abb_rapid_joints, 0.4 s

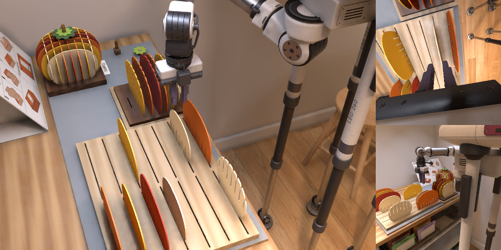R joints 63 107 -75 124 -68 92 -27, 614 17 220, 1 0 -100, -100 -1 -1, 19. Torso joints 681. Base. Camera 926 901 1016, -26 -68 -69, -94 35 1
MoveAbsJ [63.3,107.3,-75.0,124.3,-67.9,92.1,-27.0], vmax, fine, tool0;
g_MoveTo 19.1;
Set_torso [680.8];
Set_base [0.0,0.0,0.0];

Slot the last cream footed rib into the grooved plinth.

MoveAbsJ [48.5,108.3,-76.2,125.7,-67.4,90.0,-11.1], vmax, fine, tool0;
g_MoveTo 20.1;
